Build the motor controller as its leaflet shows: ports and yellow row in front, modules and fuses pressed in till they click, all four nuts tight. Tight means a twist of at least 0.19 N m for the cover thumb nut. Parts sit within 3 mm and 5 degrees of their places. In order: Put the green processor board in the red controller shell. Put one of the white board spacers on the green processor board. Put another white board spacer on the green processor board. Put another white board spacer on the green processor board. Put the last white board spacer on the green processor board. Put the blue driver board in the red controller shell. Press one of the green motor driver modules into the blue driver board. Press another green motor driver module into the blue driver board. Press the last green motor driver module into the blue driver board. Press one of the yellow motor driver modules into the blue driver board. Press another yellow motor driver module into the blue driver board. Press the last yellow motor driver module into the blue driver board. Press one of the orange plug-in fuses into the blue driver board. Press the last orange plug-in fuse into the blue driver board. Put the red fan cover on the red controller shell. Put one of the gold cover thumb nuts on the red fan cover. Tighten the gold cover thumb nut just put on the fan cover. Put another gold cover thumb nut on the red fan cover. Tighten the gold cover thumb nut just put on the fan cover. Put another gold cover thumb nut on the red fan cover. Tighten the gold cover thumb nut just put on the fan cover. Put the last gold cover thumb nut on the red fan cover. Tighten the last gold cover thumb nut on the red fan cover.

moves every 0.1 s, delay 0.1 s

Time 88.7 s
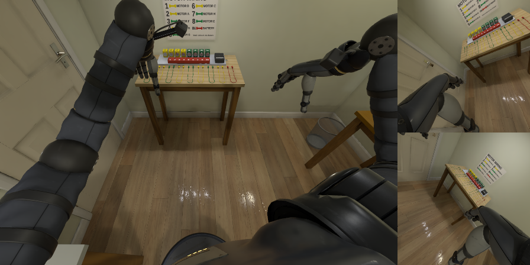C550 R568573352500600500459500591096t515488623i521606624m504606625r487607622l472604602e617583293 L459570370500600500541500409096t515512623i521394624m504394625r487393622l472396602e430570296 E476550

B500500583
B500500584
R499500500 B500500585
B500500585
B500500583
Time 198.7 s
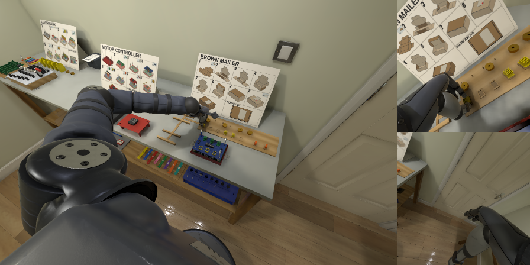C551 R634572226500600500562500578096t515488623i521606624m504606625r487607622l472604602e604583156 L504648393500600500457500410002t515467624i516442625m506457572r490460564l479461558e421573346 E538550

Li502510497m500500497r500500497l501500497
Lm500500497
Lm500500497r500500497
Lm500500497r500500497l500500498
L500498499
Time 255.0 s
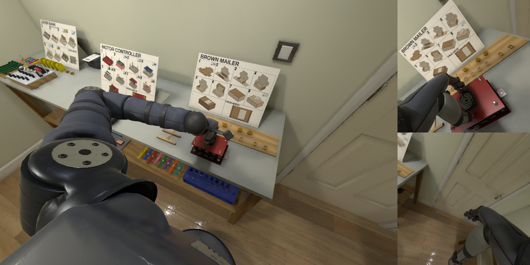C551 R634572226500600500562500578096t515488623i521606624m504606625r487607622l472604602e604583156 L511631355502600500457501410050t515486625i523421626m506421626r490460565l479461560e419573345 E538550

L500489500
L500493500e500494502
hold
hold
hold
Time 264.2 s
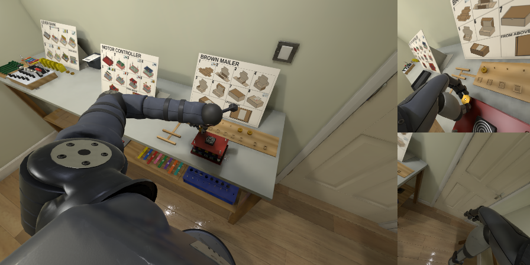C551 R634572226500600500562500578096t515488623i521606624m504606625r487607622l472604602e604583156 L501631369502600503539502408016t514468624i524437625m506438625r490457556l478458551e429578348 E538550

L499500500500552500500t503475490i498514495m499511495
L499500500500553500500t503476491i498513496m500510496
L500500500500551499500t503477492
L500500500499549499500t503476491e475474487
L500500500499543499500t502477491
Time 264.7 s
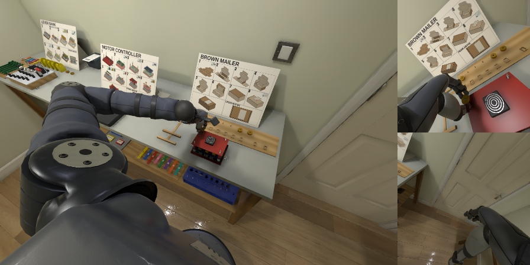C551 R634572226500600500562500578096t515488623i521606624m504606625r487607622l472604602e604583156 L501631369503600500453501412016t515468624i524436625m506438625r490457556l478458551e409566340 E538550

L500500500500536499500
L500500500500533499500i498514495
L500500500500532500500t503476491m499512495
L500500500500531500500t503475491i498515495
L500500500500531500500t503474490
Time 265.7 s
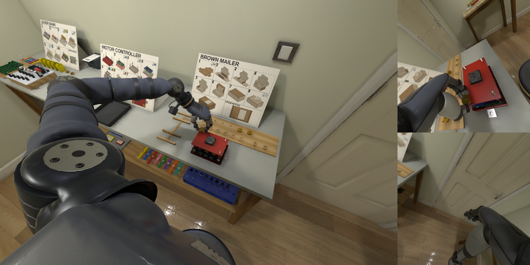C551 R634572226500600500562500578096t515488623i521606624m504606625r487607622l472604602e604583156 L501631369500600497403501525016t515468624i524436625m506438625r490457556l478458551e411564342 E538550

L501500500500553500500
L501500500500553500500
L500500500500553501500t502476491i498514495m500510496e548504516
L500500499500553501500
L500500499500553501500e544497511
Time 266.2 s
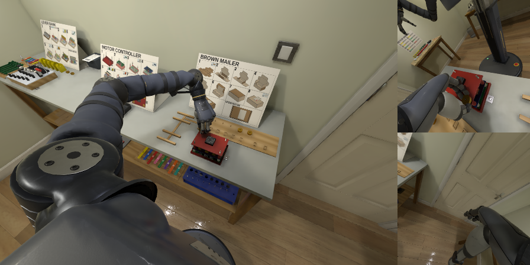C551 R634572226500600500562500578096t515488623i521606624m504606625r487607622l472604602e604583156 L501632369498600497464502593016t515468624i524436625m506438625r490457556l478458551e434569352 E538550

L500500499500553501500t502477492m499510496
L500500499501553500500e532491506
L500500499501553500500i497513496e528481506
L500500500501553500500e525474506
L500500500500552501500e519475504
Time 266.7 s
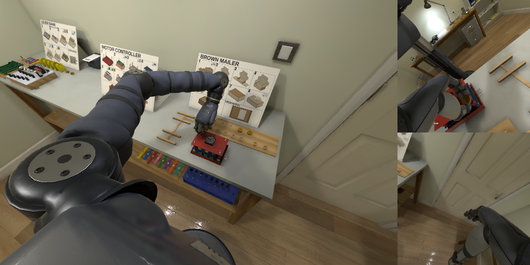C551 R634572226500600500562500578096t515488623i521606624m504606625r487607622l472604602e604583156 L501631369497600501557501582016t515469624i524437625m506438625r490457556l478458551e452565356 E538550

L500500500500537501500t502478492m500509496
L500500500500516500500e505492501
hold
hold
L499501500499499497500t502480493i499513496m500508497
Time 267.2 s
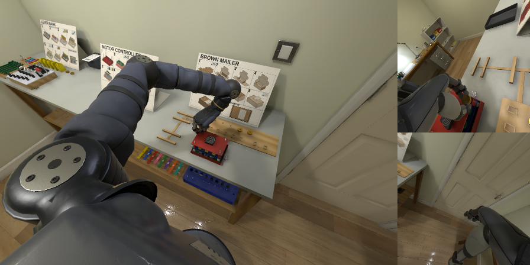C551 R634572226500600500562500578096t515488623i521606624m504606625r487607622l472604602e604583156 L501631369497600502591501542016t515468624i523436626m506438625r490457556l478458551e457557357 E538550

L499502500499498495500t501491498i500506499m500504499
L499502500500495496500t500501500i500499500m500499500
L499502500500490498500t500502500i499498500m500498500
L499502501500474499500t500502500i499497500m500497500
L500501501500457500500t500503500i499496500m500496500
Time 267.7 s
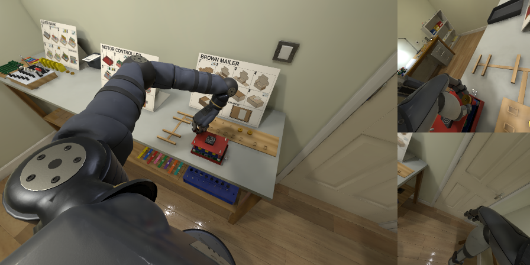C551 R634572226500600500562500578096t515488623i521606624m504606625r487607622l472604602e604583156 L501631369502600502587497549020t515471625i524435626m506437625r490457556l478458551e454557357 E538550

L500500501499448500500t500505500i500495500m500495500r500501502l500501501e484505498
L499500500499446500500i500498500m500496500r500502506l501502505
L499500500500446499500t500503500i501499500r500502504l501501504
L499500500500447499500r500503504l501501506e464500494
L499499500500447500500m501500500r500502504
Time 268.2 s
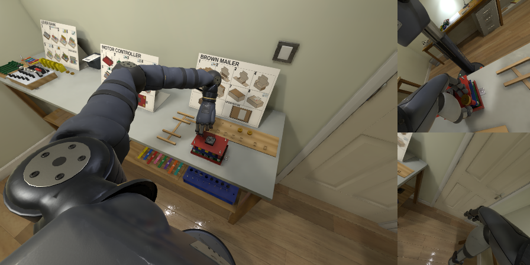C551 R634572226500600500562500578096t515488623i521606624m504606625r487607622l472604602e604583156 L501632369500600503516497599031t515476625i523430626m506431625r490459560l478460554e445561356 E538550

L500499500500446500500l500501504
L500500499500446499500l500500502
L499500499500447499500t500499500r500500502e455494483
L499499500501447499500l501500501
L500499500501447499500r500499501
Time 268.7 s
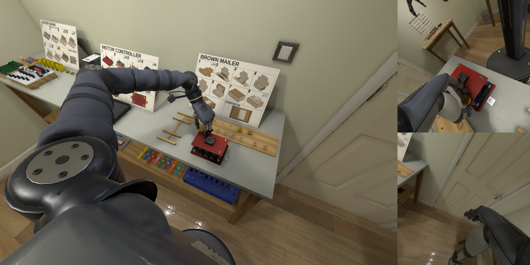C551 R634572226500600500562500578096t515488623i521606624m504606625r487607622l472604602e604583156 L501632369497600501427497568031t515476625i524430626m507430625r490461564l478461559e423559350 E538550

L500499499500453499500r500499501
L500499498500460499500
L500500499501464500500e485492491
L500500499501467500500
L501499499500468499500
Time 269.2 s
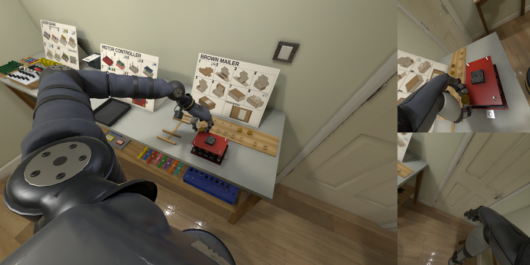C551 R634572226500600500562500578096t515488623i521606624m504606625r487607622l472604602e604583156 L501632369496600500400496493030t515475625i524430626m507430625r490460566l479461560e410556342 E538550

L501499499500468499500
L500500499500467500500
L500500500500465500500
L501499501500463500500
L501500500500458500500
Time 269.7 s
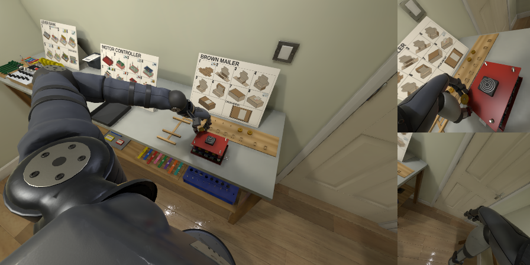C551 R634572226500600500562500578096t515488623i521606624m504606625r487607622l472604602e604583156 L501632369497600498422496438030t515475625i524430626m507430625r490460566l479461560e408556341 E538550

L501500500501451500500
L501500500501447500500
L501500500500446500500e542510521
L500501500500446501500
L500500500500447501500
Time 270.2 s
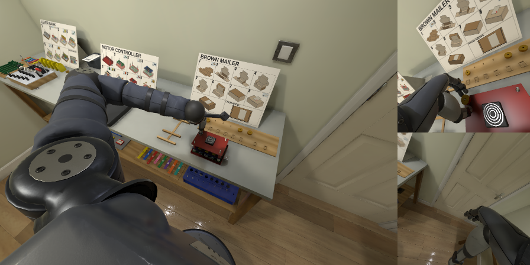C551 R634572226500600500562500578096t515488623i521606624m504606625r487607622l472604602e604583156 L501632369501600497498497400030t515475625i524430626m507430625r490460566l479461560e422561349 E538550

L500501499499462501500
L500500499499482501500
hold
hold
L500500500500501501500t500497500i500503500m500502500
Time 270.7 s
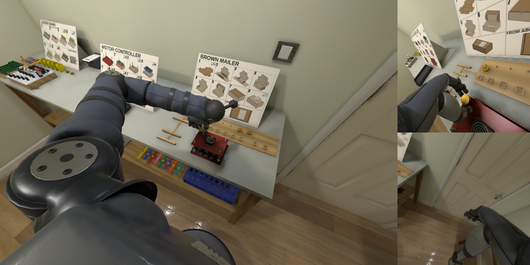C551 R634572226500600500562500578096t515488623i521606624m504606625r487607622l472604602e604583156 L501632369502600498550497414030t515475625i524430626m507430625r490460566l479461560e434565353 E538550

Lt500494500i500506500m500505500
L500501500500502500500i500506500m500505500
L500501500500503500500t500495500i500506500m500505500
L500500500500504500500t500500499i500502500m500505500
L500500500500508500500t501485495i499509497m499507497r500500499l500500499
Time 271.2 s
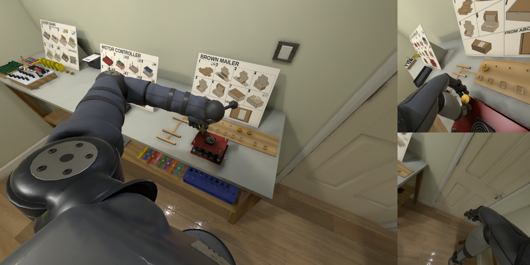C551 R634572226500600500562500578096t515488623i521606624m504606625r487607622l472604602e604583156 L501632369501600498548497412021t515471625i524435626m507435626r490460566l479461560e434565353 E538550

L500500500500525500500t503471488i497516494m499513494r500500497l500500497
L500500500499543500500t503470488e464487489
L500499499500552500500t503472489r500500497
L500499500500554499500t504470488i498516494m500512495r500500497l501499497
L500499500500553499500t504467485i497519493m499514493
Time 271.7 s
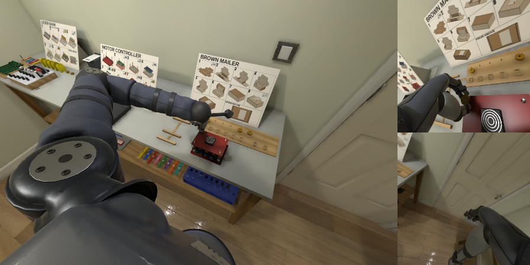C551 R634572226500600500562500578096t515488623i521606624m504606625r487607622l472604602e604583156 L501632369499600497495497400016t515469624i523437625m506438625r490460563l479461557e422562349 E538550

L500498500500551499500t505464483i497520492m499515493r500500497
L500499500500545499500t504466484i497519493r500500497l500500498e479486488
L500499500500538499500t504467486m500514494l500500498e490484495
L500499500500534500500t503470487i497518493m501512494r499499498l500500498
L500499500500532500500t502472488i497516494r499499498l500499498
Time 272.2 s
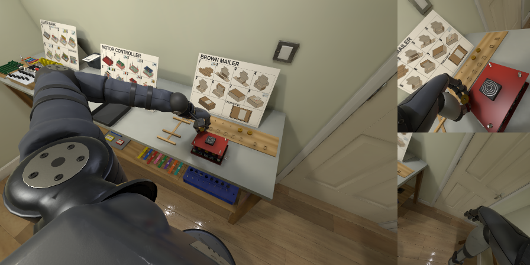C551 R634572226500600500562500578096t515488623i521606624m504606625r487607622l472604602e604583156 L501632369497600498421497439015t516468624i525437625m505438625r491460559l479460553e408555341 E538550

L500499501500531500500t501474490i497515495m501511495
L500499501500531500500t501476491i497514495m500511495r500499499l500499499
L500499500500532500500t500477491i496513495m500510495r500498499
L501499500500534500500t500478492m500509496
L501499500500536500500t500479492e517502511
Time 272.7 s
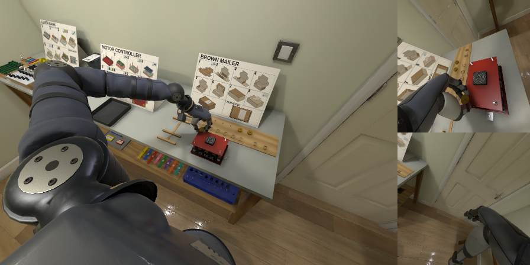C551 R634572226500600500562500578096t515488623i521606624m504606625r487607622l472604602e604583156 L501632369497600500400497492015t516468624i525437625m506437625r490459557l478459551e410553342 E538550

L501499500500540500500t500476491i497515495m500510496
L501499501500546500500t501474489m500511495
L501499500499552500500t501472488i497516494m500512494e538505519
L501499500499554500500i497517494m500512495
L501499500500555500500
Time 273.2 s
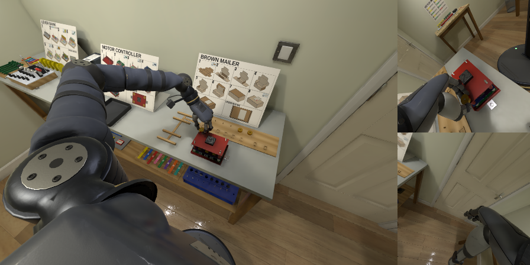C551 R634572226500600500562500578096t515488623i521606624m504606625r487607622l472604602e604583156 L501632369498600502424497564015t516468624i524437625m505438625r490458556l478459551e423556350 E538550

L501499499500555500500t500472488m500513494e544502513
L501499499500554501500
L501499499501554501500e542499509
L501499499501554501500t500473489m501512495
L501499499501555501500e532496504
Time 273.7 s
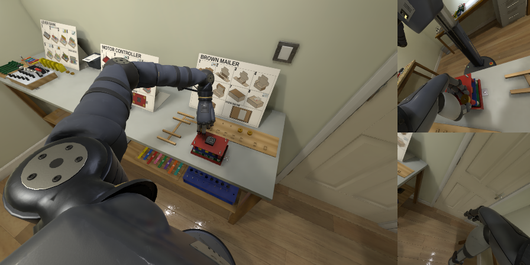C551 R634572226500600500562500578096t515488623i521606624m504606625r487607622l472604602e604583156 L501632369502600502511497599015t516468624i525437625m505438625r490458556l478459551e444557356 E538550

L500499499501555502500t499474490i497516494m500511495
L500499499501554501500e518490501
L500499499501546501500t499476490i496515494m500511495
L500499499501526501500t500476491i496514495
Lt500477491m500510496
